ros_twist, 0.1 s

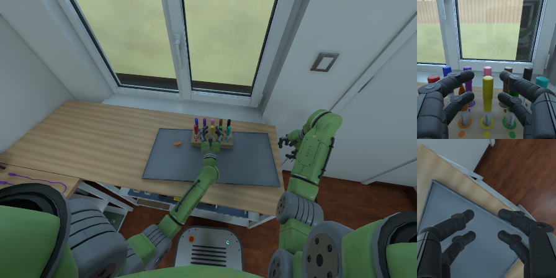R 524 -360 137, 21 0 -98, -85 -50 -19, 34, tips 19 -25 147, 18 25 147, -18 25 147, -18 -25 147. L 604 23 155, 100 2 -1, 2 -100 -1, 36, tips 18 26 147, 18 -26 147, -18 -26 146, -18 26 146. Base. Camera 108 4 736, 60 4 -80, 7 -100 0

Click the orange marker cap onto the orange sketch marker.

right_twist: {linear: {x: 0.000, y: 0.000, z: 0.000}, angular: {x: 0.00, y: 0.00, z: 0.00}}
right_gripper: {position: 0.034}
right_thumb: {thumb_x: 0.000, thumb_y: 0.000, thumb_z: 0.000}
right_index: {index_x: 0.000, index_y: 0.000, index_z: 0.000}
right_middle: {middle_x: 0.000, middle_y: 0.000, middle_z: 0.000}
right_ring: {ring_x: 0.000, ring_y: 0.000, ring_z: 0.000}
left_twist: {linear: {x: -0.044, y: 0.145, z: 0.104}, angular: {x: -0.56, y: 0.33, z: 0.78}}
left_gripper: {position: 0.038}
left_thumb: {thumb_x: 0.000, thumb_y: 0.000, thumb_z: 0.000}
left_index: {index_x: 0.000, index_y: 0.000, index_z: 0.000}
left_middle: {middle_x: 0.000, middle_y: 0.009, middle_z: 0.003}
left_ring: {ring_x: 0.000, ring_y: 0.000, ring_z: 0.000}
cmd_vel: {linear: {x: 0.000, y: 0.000}, angular: {z: 0.00}}
